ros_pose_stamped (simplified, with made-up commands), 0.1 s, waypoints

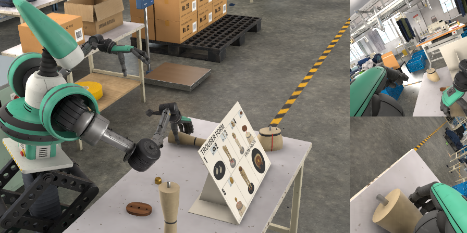R 606 -48 28, 9 -10 -99, 78 62 1, 51, tips 16 14 124, 21 80 125, 4 79 125, -13 77 121, -28 89 109. L 511 160 322, 23 -48 -84, -70 52 -49, 96, tips 15 12 123, 21 -106 124, 4 -106 125, -13 -107 122, -28 -104 102. Base. Camera -401 -1669 1103, 46 76 -45, 85 -53 -3
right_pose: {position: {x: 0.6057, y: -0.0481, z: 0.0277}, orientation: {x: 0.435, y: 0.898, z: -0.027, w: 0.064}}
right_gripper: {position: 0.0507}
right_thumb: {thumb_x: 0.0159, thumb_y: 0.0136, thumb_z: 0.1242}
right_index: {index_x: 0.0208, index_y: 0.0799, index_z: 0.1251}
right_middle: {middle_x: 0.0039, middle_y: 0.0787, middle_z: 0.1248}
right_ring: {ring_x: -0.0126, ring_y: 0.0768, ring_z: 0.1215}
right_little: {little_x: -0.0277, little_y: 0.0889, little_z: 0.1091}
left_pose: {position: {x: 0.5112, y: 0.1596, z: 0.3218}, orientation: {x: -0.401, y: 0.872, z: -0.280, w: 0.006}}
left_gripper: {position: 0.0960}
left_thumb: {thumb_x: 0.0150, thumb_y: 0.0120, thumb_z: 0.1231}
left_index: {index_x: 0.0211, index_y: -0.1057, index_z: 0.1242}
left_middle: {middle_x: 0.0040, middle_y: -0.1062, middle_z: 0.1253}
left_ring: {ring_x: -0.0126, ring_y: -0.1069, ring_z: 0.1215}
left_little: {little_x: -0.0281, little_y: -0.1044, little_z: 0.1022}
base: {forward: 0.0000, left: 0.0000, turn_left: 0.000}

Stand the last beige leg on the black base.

right_pose: {position: {x: 0.6064, y: -0.0478, z: 0.0288}, orientation: {x: 0.436, y: 0.898, z: -0.021, w: 0.059}}
right_gripper: {position: 0.0363}
right_thumb: {thumb_x: 0.0166, thumb_y: 0.0400, thumb_z: 0.1193}
right_index: {index_x: 0.0208, index_y: 0.0649, index_z: 0.1232}
right_middle: {middle_x: 0.0040, middle_y: 0.0699, middle_z: 0.1231}
right_ring: {ring_x: -0.0125, ring_y: 0.0729, ring_z: 0.1209}
right_little: {little_x: -0.0277, little_y: 0.0869, little_z: 0.1091}
left_pose: {position: {x: 0.5111, y: 0.1595, z: 0.3220}, orientation: {x: -0.401, y: 0.872, z: -0.280, w: 0.006}}
left_thumb: {thumb_x: 0.0150, thumb_y: 0.0119, thumb_z: 0.1231}
base: {forward: 0.0000, left: 0.0001, turn_left: 0.001}
